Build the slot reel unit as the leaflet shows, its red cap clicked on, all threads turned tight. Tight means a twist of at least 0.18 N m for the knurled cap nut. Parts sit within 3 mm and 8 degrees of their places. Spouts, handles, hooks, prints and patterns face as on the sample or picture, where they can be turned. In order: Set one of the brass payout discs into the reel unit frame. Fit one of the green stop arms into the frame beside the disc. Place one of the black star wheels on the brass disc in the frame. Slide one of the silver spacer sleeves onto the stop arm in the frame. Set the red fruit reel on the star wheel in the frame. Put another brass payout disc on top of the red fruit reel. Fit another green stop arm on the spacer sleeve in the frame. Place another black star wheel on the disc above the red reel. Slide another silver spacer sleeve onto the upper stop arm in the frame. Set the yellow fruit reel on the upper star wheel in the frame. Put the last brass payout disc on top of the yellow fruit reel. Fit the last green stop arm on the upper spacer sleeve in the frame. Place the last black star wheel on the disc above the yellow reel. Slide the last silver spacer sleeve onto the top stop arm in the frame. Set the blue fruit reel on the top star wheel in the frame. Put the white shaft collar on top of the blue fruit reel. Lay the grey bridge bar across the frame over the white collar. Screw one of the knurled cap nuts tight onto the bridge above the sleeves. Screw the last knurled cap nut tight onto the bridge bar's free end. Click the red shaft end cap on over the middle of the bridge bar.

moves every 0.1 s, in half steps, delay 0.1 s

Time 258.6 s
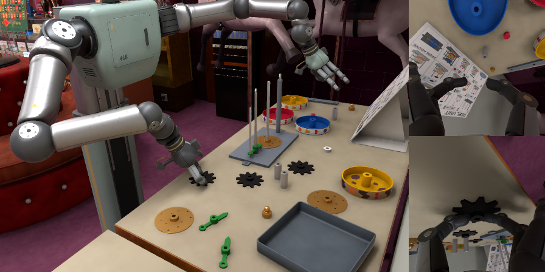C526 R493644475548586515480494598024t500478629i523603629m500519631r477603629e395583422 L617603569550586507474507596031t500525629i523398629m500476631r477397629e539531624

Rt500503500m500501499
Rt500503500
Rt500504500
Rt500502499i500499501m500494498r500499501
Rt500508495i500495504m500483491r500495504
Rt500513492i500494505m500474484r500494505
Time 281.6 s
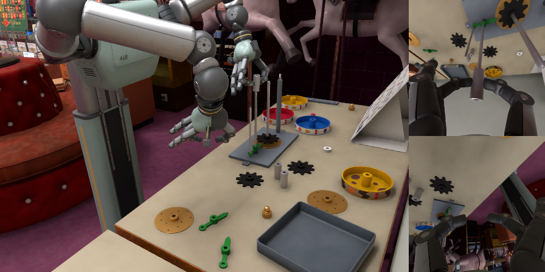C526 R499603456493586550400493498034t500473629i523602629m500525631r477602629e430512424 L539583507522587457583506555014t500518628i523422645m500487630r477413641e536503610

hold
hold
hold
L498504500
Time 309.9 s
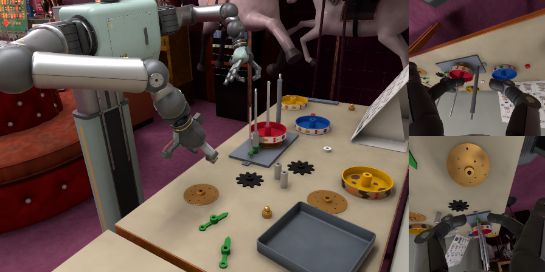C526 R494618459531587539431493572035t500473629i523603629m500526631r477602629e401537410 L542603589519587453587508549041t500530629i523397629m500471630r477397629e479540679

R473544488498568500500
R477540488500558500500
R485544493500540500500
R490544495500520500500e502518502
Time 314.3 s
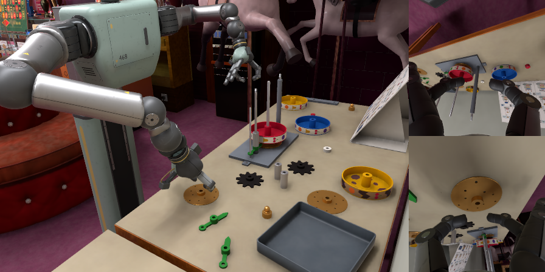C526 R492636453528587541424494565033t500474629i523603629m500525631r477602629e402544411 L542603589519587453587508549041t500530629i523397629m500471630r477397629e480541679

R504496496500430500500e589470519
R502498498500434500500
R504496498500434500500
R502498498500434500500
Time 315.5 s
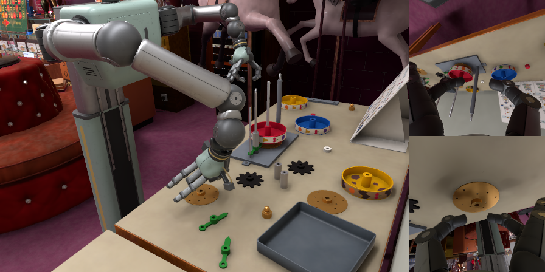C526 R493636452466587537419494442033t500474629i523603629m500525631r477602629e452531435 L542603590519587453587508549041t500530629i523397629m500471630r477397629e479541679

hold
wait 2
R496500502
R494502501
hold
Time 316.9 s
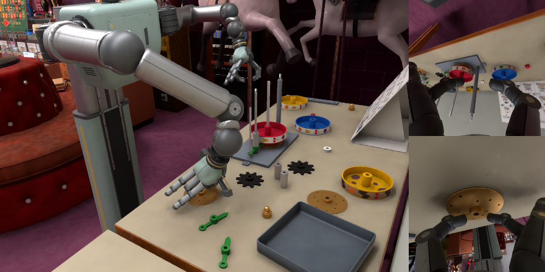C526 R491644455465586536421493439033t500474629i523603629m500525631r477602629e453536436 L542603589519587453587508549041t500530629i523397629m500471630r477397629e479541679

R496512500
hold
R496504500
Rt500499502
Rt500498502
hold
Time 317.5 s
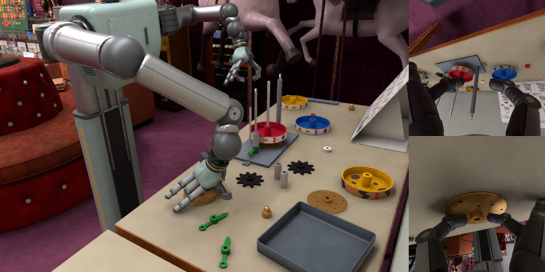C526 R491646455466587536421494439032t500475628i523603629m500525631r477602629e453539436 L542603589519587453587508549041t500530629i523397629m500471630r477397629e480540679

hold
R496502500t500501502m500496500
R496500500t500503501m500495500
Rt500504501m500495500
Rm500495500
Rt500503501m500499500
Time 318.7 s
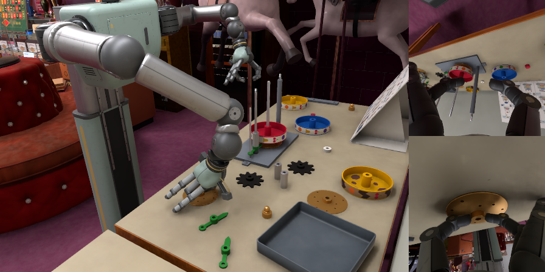C526 R491646455465587536421494439022t500482629i523603629m500521631r477602629e453539436 L542603589519587453587508549041t500530629i523397629m500471630r477397629e479541679

Rt500503500
Rt500500499m500495498
Rt500507496i500497502m500483492r500497503
Rt500513491i500494505m500474484r500495505
Rt500515490i500494505m500473482r500494505
Rt500517489i500494505m500473483r500494505
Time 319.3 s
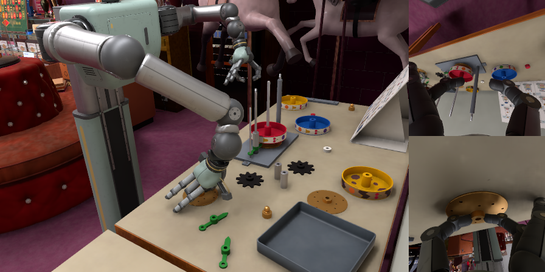C526 R491646454465587536421493439018t500483628i523599632m500519629r477599632e453539436 L542603589519587453587508549041t500530629i523397629m500471630r477397629e479541679

Ri500494505r500494505
Ri500494505r500493505
Ri500494505r500493505
Ri500493506
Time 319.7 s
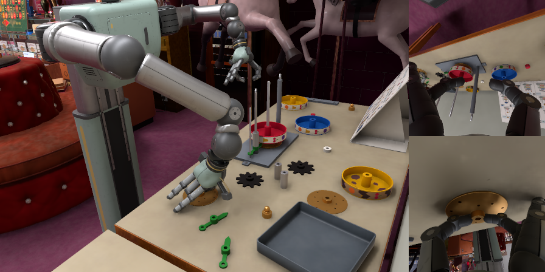C526 R491646454465587536421493439018t500483629i523598633m500519630r477592638e453539436 L542603589519587453587508549041t500530629i523397629m500471630r477397629e479540679

R498492502i500491506r500495503
R498478502
R501460506500504500500
R505442512500512500500m500475484r500497501
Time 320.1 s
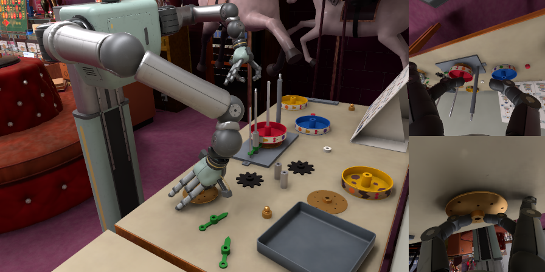C526 R491643455465586536421493439018t500483629i523587641m500518630r477586642e453538436 L542603589519587453587508549041t500530629i523397629m500471630r477397629e479541679

R512430529500524498500t500515490m500477487r500497502
R518428544500538498500r500496502
R526424554502548500500t500517488m500475485
R529424559502550500500m500474484r500499500
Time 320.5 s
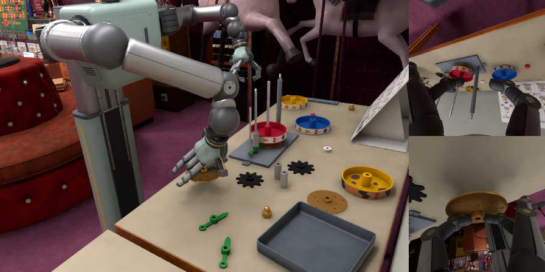C526 R495628463474587542409493459018t500483629i523584643m500518630r477582644e446532430 L542603589519587453587508549041t500530629i523397629m500471630r477397629e479541679

R529424561500552500500r500499500
R529422563500554500500r500498501
R527424560500552500500
R529422563502552500500
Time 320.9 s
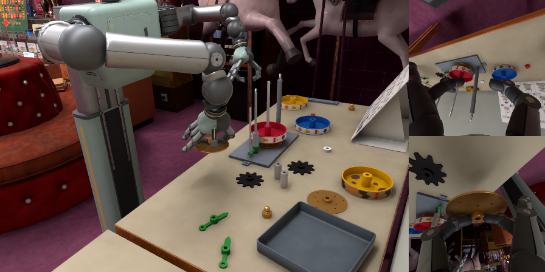C526 R502612476493587549400493497017t500483629i523584643m500518630r477580644e437530423 L542603589519587453587508549041t500530629i523397629m500471630r477397629e479541679

R529424561502552500500
R529422563500554500500
R529424561500552500500
R531422563500552500500e515472511
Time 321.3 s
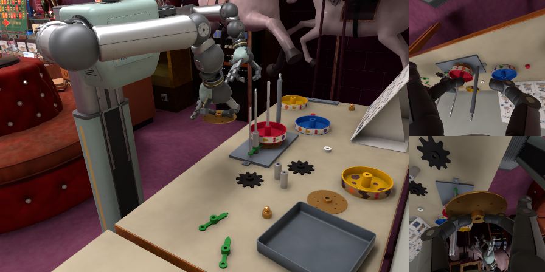C526 R509595490513587548407494536017t500483629i523584643m500518630r477579645e433530421 L542603589519587453587508549041t500530629i523397629m500471630r477397629e479541679

R533426563500554500500
R537432565500554500500
R549440566502556500500
R559454565500558500500
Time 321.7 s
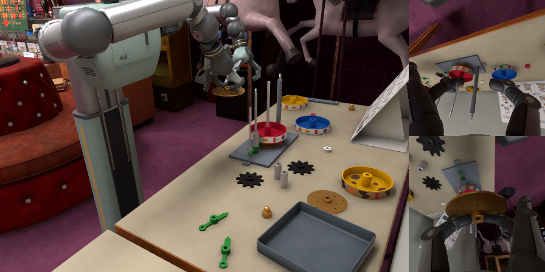C526 R517580504531587539429494570017t500483629i523584643m500518630r477579645e439523426 L542603589519587453587508549041t500530629i523397629m500471630r477397629e480541679

R569468564500558500500
R575484560500554500500t500518487i500505497
R579492559500554498500
R580496557498552498500e569466610
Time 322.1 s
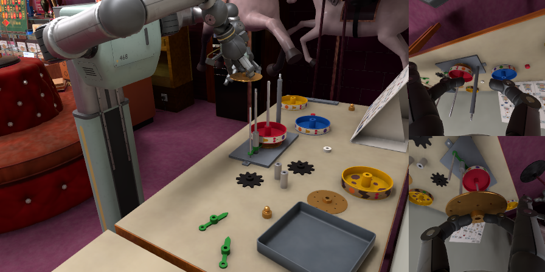C526 R534574518544587523465493593017t500483629i523585643m500518630r477579645e455517441 L542603589519587454587508549041t500530629i523397629m500471630r477397629e480541679

R572498550498548498500e553454613
R563498543500542498500e542468604
R546508530500530498500
R529520516500520498500
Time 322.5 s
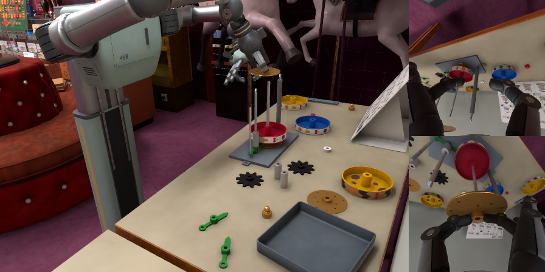C526 R550575530549587507498493600017t500483629i523589640m500518630r477579645e467509465 L542603590519587453587508549041t500530629i523397629m500471630r477397629e480541679

R514526505500510500500
R502524498500504500500
R496514498
hold
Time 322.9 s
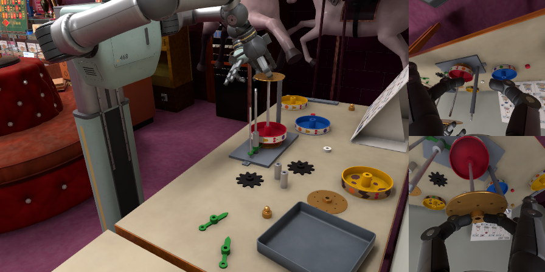C526 R553580531549587503505493600017t500483629i523589640m500518630r477579645e471512472 L542603589519587454587508549041t500530629i523397629m500471630r477397629e480541679

hold
hold
hold
Rt500518486m500475485
hold
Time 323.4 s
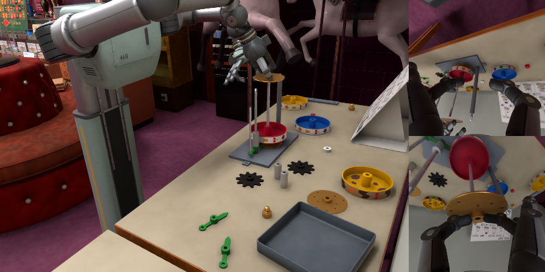C526 R553581531549587503505493600017t500483629i523589640m500518630r477579645e471512472 L542603589519587453587508549041t500530629i523397629m500471630r477397629e480541679

R496496498
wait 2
Ri500506495
Rm500474485
Ri500506495
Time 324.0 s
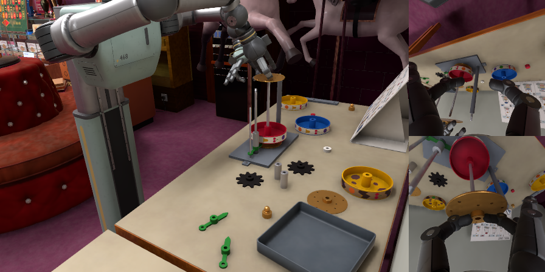C526 R553581531549587503505493600017t500483629i523590639m500518630r477579645e471512472 L542603589519587453587508549041t500530629i523397629m500471630r477397629e480541679

Ri500507495
hold
hold
Ri500506495
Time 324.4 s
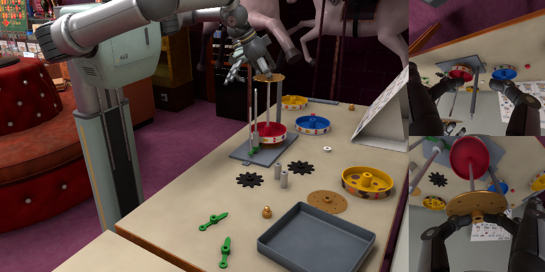C526 R553580531549587503505493600017t500483629i523595636m500518630r477579645e471512472 L542603589519587453587508549041t500530629i523397629m500471630r477397629e480541679

Ri500506495
hold
hold
R496498498
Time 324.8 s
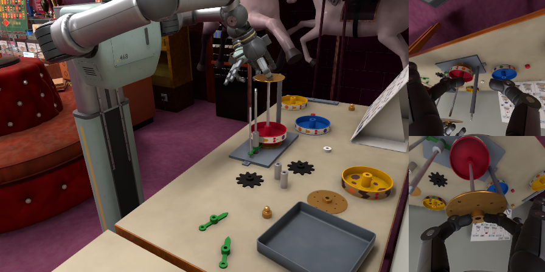C526 R553581531549587503505493600017t500483629i523601631m500518630r477579645e471512472 L542603589519587453587508549041t500530629i523397629m500471630r477397629e480541679

R494502496
R495506494
R495506494
R494506496
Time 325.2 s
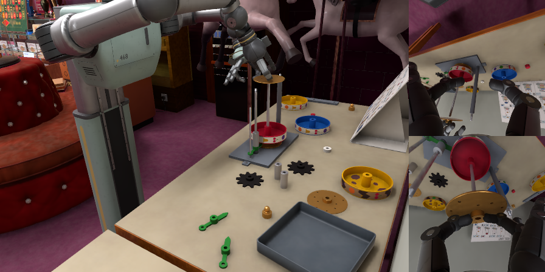C526 R553582530550587503505493600017t500483629i523602630m500518630r477579645e471513471 L542603589519587453587508549041t500530629i523397629m500471630r477397629e480541679

R496506498
R496508500
R496508500
R496506500
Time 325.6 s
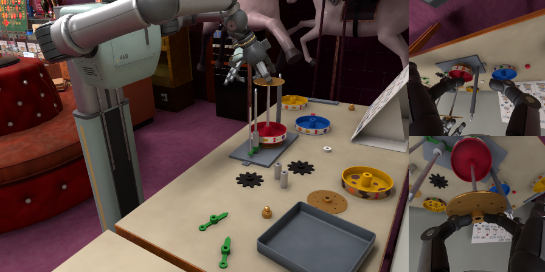C526 R553584530549587503505493600017t500483629i523602630m500518630r477579645e471514470 L542603589519587453587508549041t500530629i523397629m500471630r477397629e480541679

R496504500
R496502500
hold
hold
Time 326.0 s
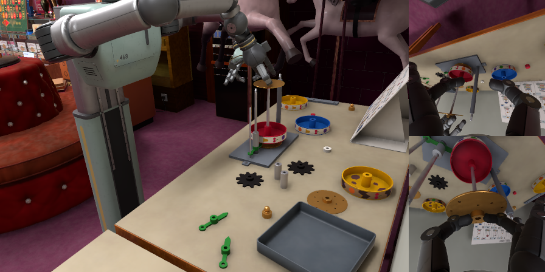C526 R553586530549587504505493600017t500483629i523602630m500518630r477579645e471515470 L542603589519587453587508549041t500530629i523397629m500471630r477397629e480541679

R496498500
R496514500
R496534500500502500500
R496560500500504500500
R496582498498504500500
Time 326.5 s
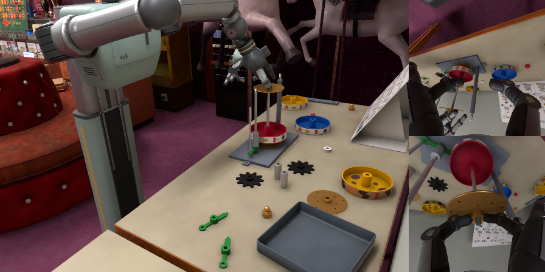C526 R553591530549587503506493600017t500483629i523602630m500518630r477579645e471518470 L542603589519587453587508549041t500530629i523397629m500471630r477397629e480541679

R496590500500504500500
R496596500500506498500
R496590500500506498500
R496582498500504500500
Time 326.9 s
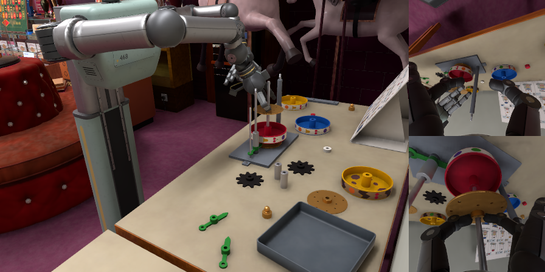C526 R553612530550587501510493599017t500483629i523602630m500518631r477579645e474529471 L542603589519587453587508549041t500530629i523397629m500471630r477397629e480541679

R496558500500502500500
R496536500
R496520500
R496512500
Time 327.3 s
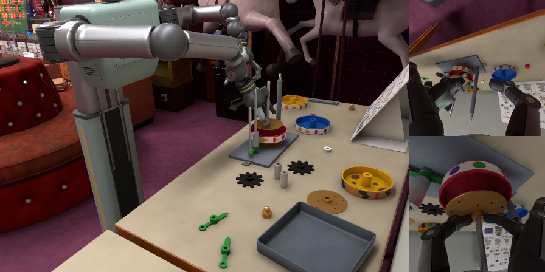C526 R553624530550587500512493599017t500483629i523602630m500518631r477579645e475538472 L542603589519587453587508549041t500530629i523397629m500471630r477397629e480541679

hold
hold
hold
R496500500t500515489i500502498m500478488
Rt500506497i500501499m500491497
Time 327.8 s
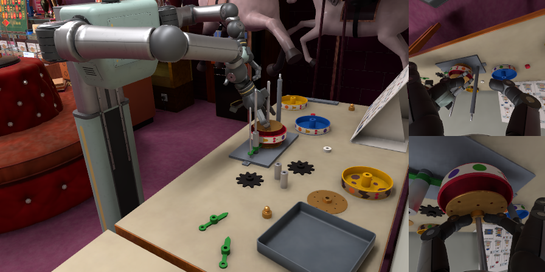C526 R553625530550587500512493599017t500483629i523602630m500518630r477579645e475540472 L542603589519587453587508549041t500530629i523397629m500471630r477397629e480541679

Rt500499500i500499500m500499500
R498500500m500501500
Rt500499500i500501499
Rt500499500
